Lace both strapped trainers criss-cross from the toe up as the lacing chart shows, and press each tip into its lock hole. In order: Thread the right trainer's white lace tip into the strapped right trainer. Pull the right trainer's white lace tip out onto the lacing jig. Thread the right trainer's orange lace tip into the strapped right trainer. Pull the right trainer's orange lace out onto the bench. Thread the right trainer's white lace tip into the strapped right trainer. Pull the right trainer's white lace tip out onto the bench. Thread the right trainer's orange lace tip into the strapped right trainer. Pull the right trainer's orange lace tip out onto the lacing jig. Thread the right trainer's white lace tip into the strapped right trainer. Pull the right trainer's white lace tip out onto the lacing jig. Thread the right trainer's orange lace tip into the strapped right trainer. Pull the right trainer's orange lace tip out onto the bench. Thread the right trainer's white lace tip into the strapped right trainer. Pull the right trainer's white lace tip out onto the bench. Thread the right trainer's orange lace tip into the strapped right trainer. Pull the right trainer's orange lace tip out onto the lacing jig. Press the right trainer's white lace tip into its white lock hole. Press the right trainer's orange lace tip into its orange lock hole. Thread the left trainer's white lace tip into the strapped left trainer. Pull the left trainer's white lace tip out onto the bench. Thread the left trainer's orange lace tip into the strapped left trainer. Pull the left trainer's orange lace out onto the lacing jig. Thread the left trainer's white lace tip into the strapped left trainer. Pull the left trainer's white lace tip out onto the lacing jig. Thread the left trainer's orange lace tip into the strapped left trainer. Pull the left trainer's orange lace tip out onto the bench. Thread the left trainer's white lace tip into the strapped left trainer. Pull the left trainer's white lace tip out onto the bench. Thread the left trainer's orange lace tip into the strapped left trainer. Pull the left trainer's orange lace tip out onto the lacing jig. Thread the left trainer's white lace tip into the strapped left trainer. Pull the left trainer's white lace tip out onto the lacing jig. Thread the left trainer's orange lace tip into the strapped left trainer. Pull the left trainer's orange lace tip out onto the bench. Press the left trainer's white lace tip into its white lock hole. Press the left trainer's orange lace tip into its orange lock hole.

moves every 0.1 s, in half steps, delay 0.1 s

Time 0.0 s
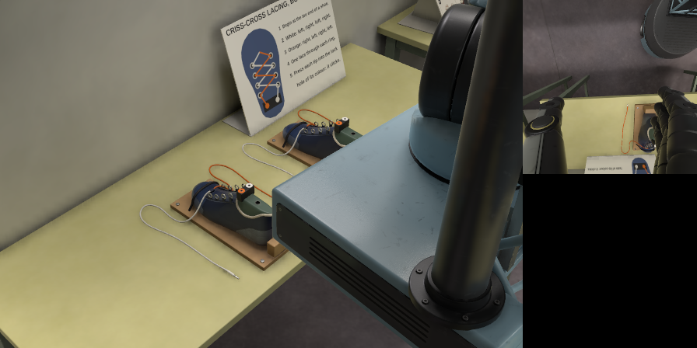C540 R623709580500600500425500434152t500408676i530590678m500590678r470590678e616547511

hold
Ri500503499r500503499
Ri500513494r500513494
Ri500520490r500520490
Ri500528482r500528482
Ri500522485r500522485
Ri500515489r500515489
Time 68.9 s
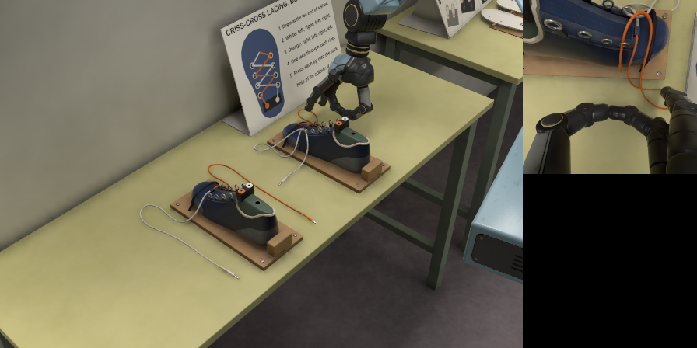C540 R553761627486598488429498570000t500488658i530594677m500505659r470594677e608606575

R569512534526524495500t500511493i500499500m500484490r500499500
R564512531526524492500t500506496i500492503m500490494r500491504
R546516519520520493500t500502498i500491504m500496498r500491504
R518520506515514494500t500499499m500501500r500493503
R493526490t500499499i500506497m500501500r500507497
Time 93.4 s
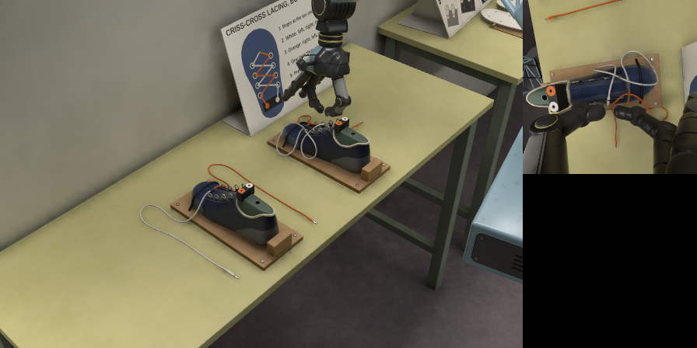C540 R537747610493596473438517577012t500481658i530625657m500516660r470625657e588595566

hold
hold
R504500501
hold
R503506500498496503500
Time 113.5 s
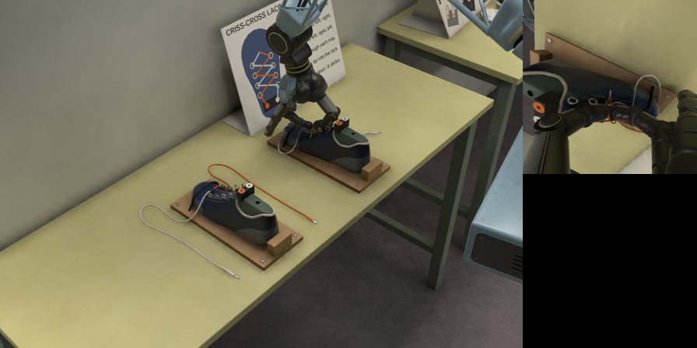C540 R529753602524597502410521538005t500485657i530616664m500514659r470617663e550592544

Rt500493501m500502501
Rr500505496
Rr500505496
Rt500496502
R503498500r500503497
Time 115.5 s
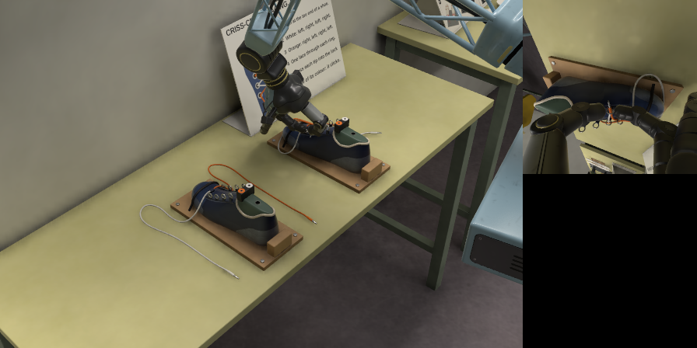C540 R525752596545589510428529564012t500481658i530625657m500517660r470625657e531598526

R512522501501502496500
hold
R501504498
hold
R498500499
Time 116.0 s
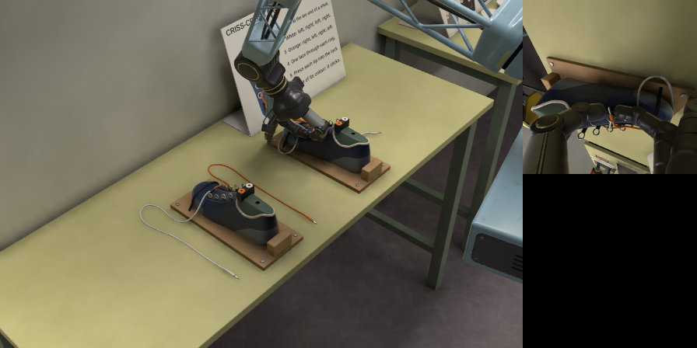C540 R527756596548587510430531565012t500481658i530625657m500517660r470625657e528604526

R500500500
R502498501
hold
R502498501
R502500501
hold
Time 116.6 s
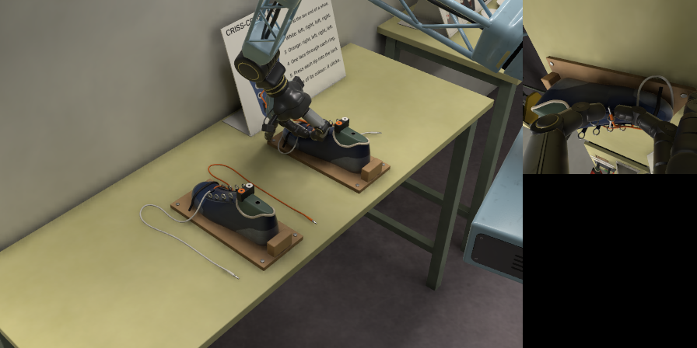C540 R527756596548587510430531565012t500481658i530625657m500517660r470625657e528604526

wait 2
Rt500502500m500497500
Rt500504500m500495500
Rt500504500m500495500
Rt500505500m500495500
Rt500504500m500495500
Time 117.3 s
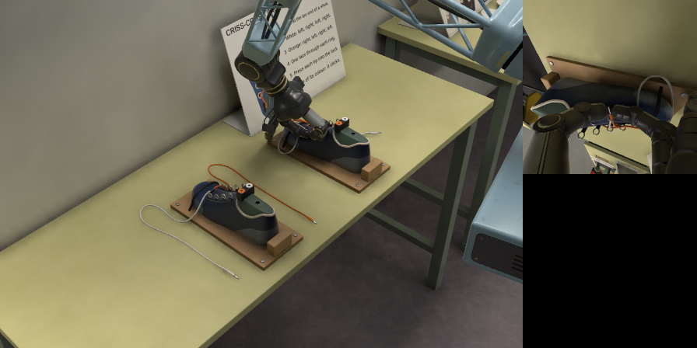C540 R528756596548587510430531565005t500484658i530625657m500513660r470625657e528604526

Rt500504500m500495500
Rt500504500m500494500
Rt500504500m500498500
Rt500502498m500495497r500499501
Rt500504497i500497502m500492495r500496504
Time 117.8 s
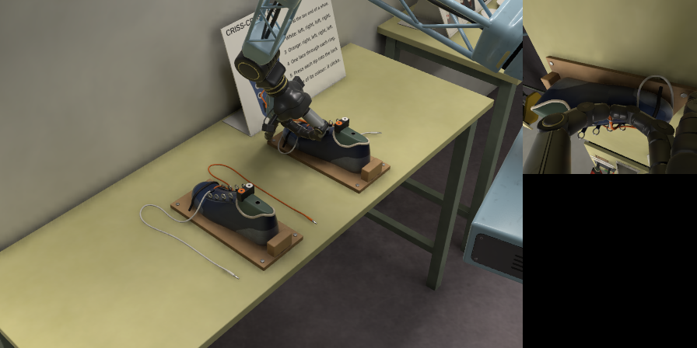C540 R527756596548587510430531565000t500489659i530625657m500508661r470625657e528604526

R500500497i500496504r500493506
R498498493i500495504
R492498487499500502500t500503498i500493505m500494498r500497502
R484498478498500506500i500495504m500494497r500497502
R474502471498502513500i500495504r500496503
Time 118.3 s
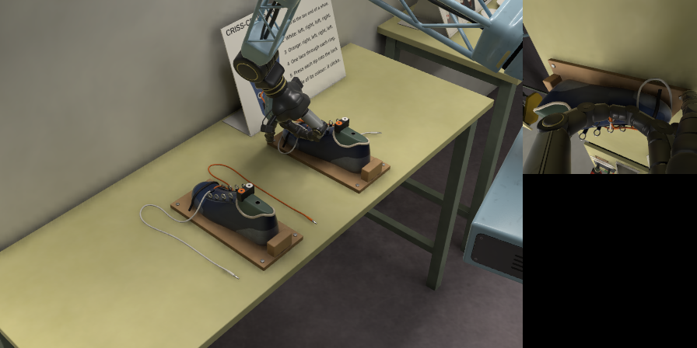C540 R526756594547588510430531565000t500489658i530617663m500507660r470618662e527604525

R464506461494504525500r500496503
R456510455494504535500i500497502
R449512454497506538500
R442514451501508536500
R437516450503510532500i500501499
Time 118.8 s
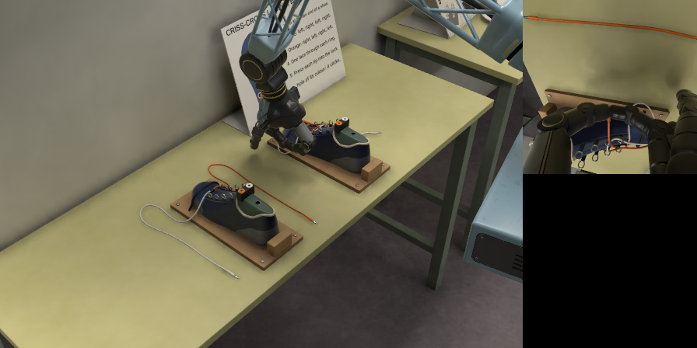C540 R515758583524597506427515566000t500489658i530613666m500506660r470614665e533595527

R437514450504510531500i500502499r500501499
R440514453504510531500
R445516456506510529500i500502499r500502499
R450518463506510529500i500501499r500502499
R468520476505508524500
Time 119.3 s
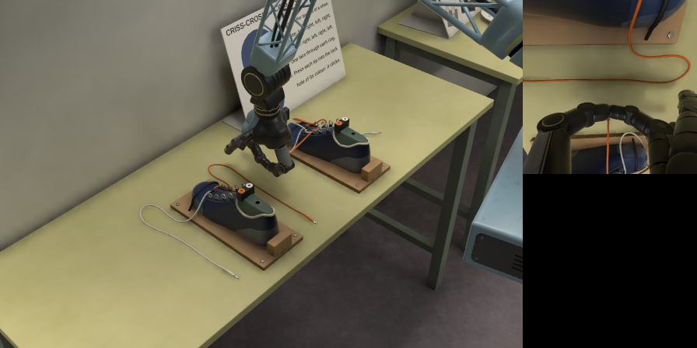C540 R499762571499600509432493573000t500489658i530616664m500506660r470616664e534590526

R496522499504504515500
R520524517
R531524526
R529526524
R520526517i500499501r500499501
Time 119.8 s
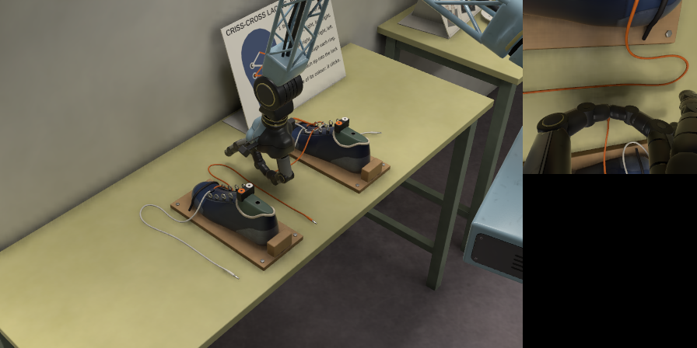C540 R500768573491599511435485574000t500489658i530616664m500506660r470617664e537593532

R511522508i500498502
R505512504i500497502
Rr500501499
Ri500499500
hold
Ri500500501r500499501
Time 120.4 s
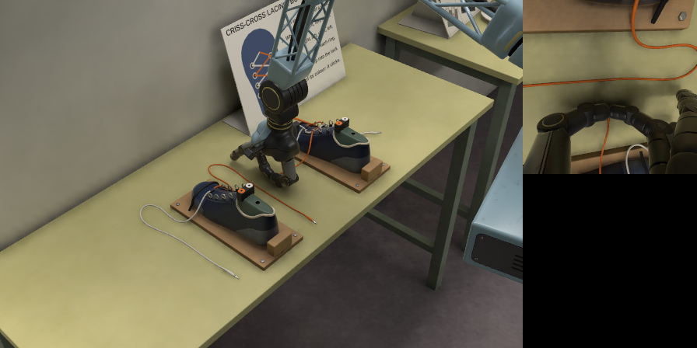C540 R502772575490599511435485574000t500489658i530613666m500506660r470617664e539597535

Ri500500501r500498502
Rt500502499i500499501r500498501
R498500499i500503498r500501499
hold
hold
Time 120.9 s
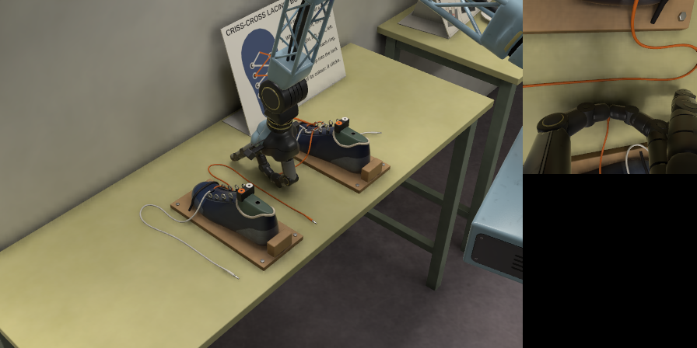C540 R502772575490599511435485574000t500489658i530613667m500506660r470613667e539596535

hold
Rt500501499i500501499m500497498r500502498
Rt500501500i500499501m500499500r500500501
Rt500499500m500501500
hold
R500502500t500498500m500502500
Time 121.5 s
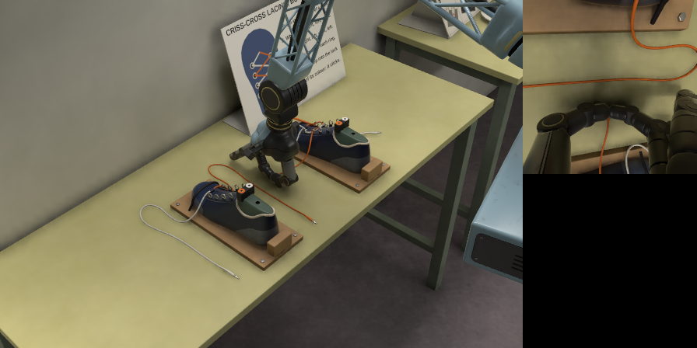C540 R502772575490599511435485574000t500489658i530614666m500507660r470612667e539596535

Rt500498500m500502500r500498502
Rt500494500m500505500
Rt500489501i500505496m500509500r500506496
Rt500488501i500507494r500510492
Rt500490501i500507494m500505500r500509493
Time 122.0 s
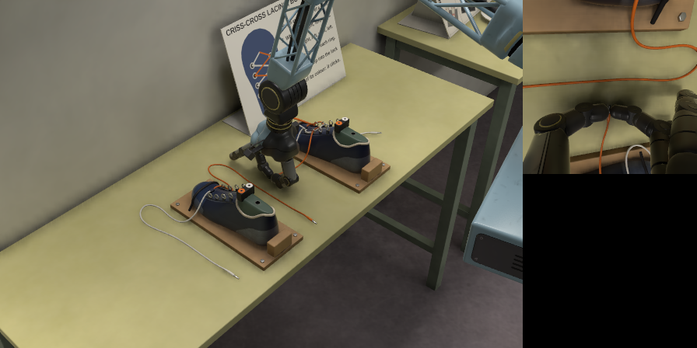C540 R502772575490599511435485574003t500485657i530615665m500512660r470612667e539597535

Rt500492502i500506495r500507494
Ri500504496r500505496
Ri500503497
hold
R503492500t500498503
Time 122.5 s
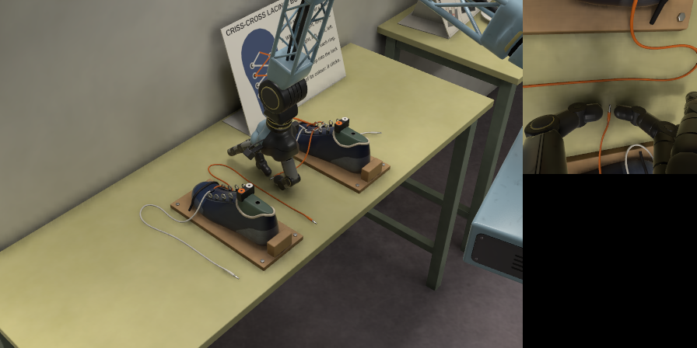C540 R502772575490599511435485574016t500477657i530623658m500517660r470623658e539596535

R506468502500502500500
R511442508500504500500t500501502
R519422512498508499500t500505499
R522412517497510498500t500506499
R527404518497512498500
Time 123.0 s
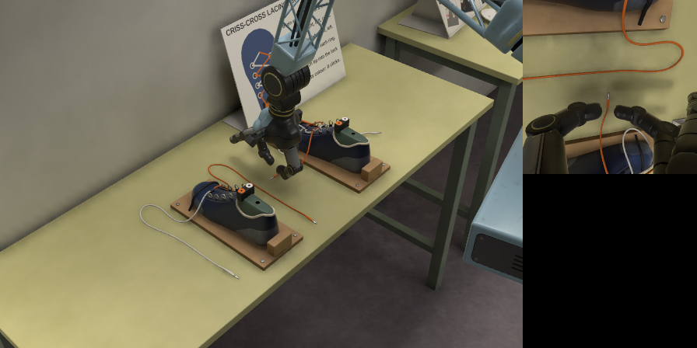C540 R504761576491599511437485576017t500476659i530624657m500517660r470624657e542587534

R530402520497512498500t500503499
R535406524497512498500
R544422531495514496500
R558442539495516496500
R568464546495516496500
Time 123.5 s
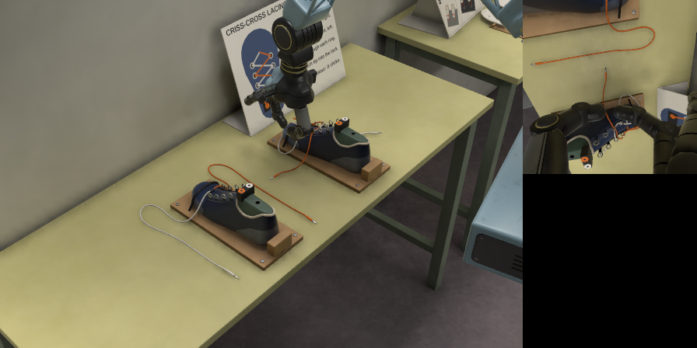C540 R513738582494599510446488583012t500481658i530625657m500517660r470624657e553569530

R579482554497518498500
R587494558496520499500
R591498558496520499500
R592498561497520498500
R590500560497520498500
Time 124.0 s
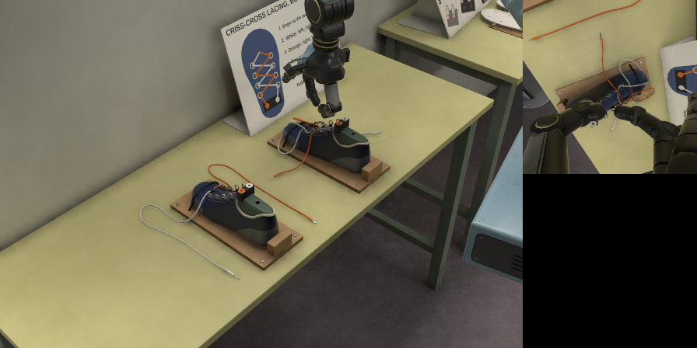C540 R534733595497600507460492591012t500481658i530625657m500517660r470624657e566566537

R588502559496520499500
R591504558496518499500
R585512556497518498500
R576528549497518498500
R563548542498516499500
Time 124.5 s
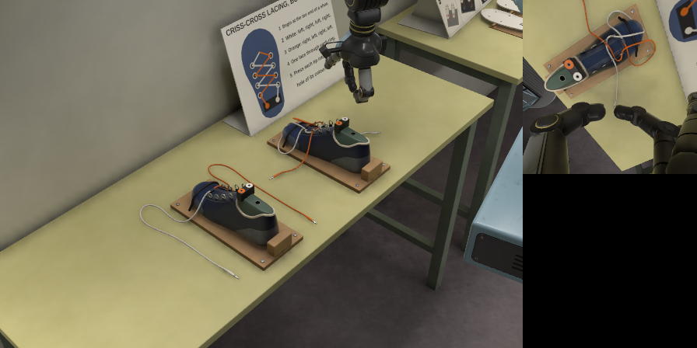C540 R557734611499600504477496597012t500481658i530625657m500517660r470624657e579568547

R555568534498516499500
R544584528498514499500
R536592522500512500500
R532590521500510500500
R525580516500508500500
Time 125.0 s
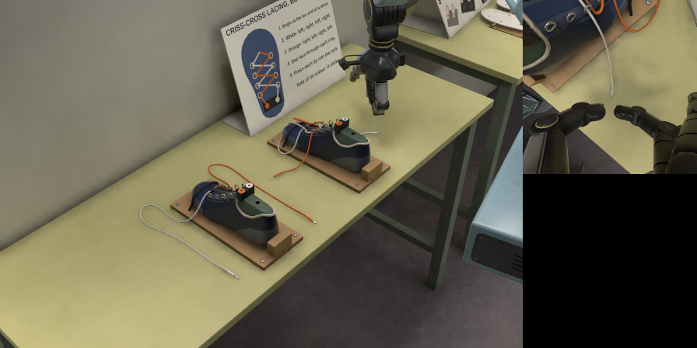C540 R571752620500600501490499600012t500481658i530625657m500517660r470624657e583584559

R516560509500506500500
R506530502
hold
R498498499502500501500
hold
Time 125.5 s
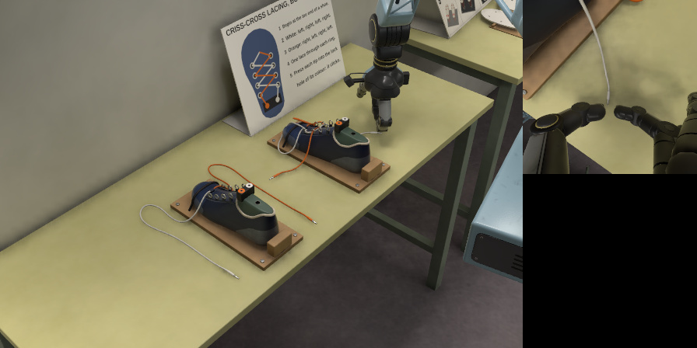C540 R574764622500600501495499600012t500481658i530625657m500517660r470624657e584595565

R500500500
R496506499
R482522497
R475534496
R478534496502502501500
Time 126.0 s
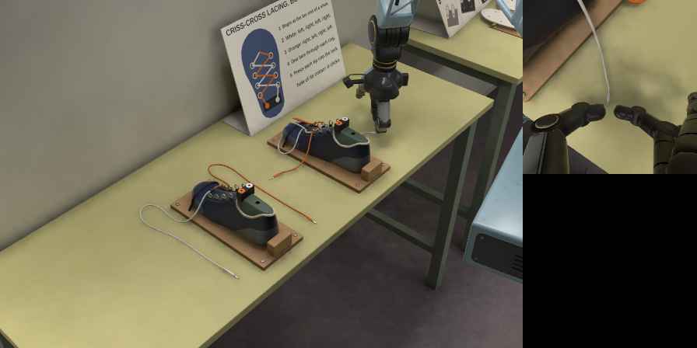C540 R573766622500600501495499600012t500481658i530625657m500517660r470624657e584596565

R488526499
R497520500
R499514502
R500508500
hold
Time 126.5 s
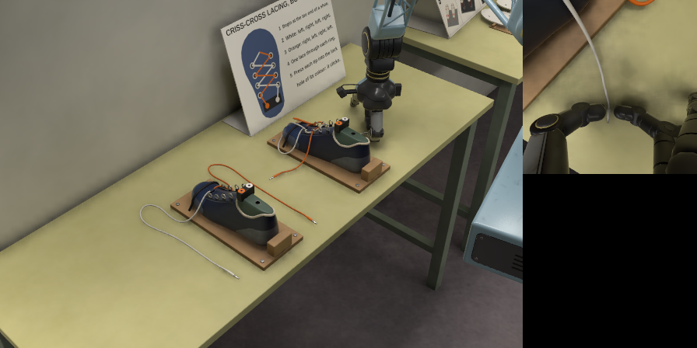C540 R570772622499600502496498600011t500482657i530625657m500516660r470624657e582602567

R498506499
R500506500
Rt500501501m500498500
R500506497t500503501m500496501
hold
R500506500t500503501m500496501
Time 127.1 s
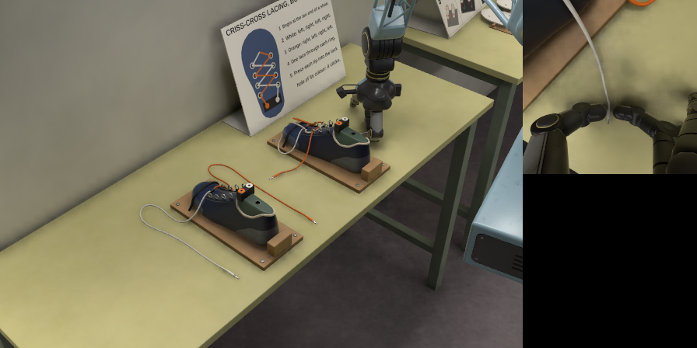C540 R570773621499600502496498600007t500483657i530625657m500514660r470624657e582602567

Rt500503501m500496501
Rt500503501m500496501
Rt500503501m500496501
Rt500503501
Rt500499501m500499500
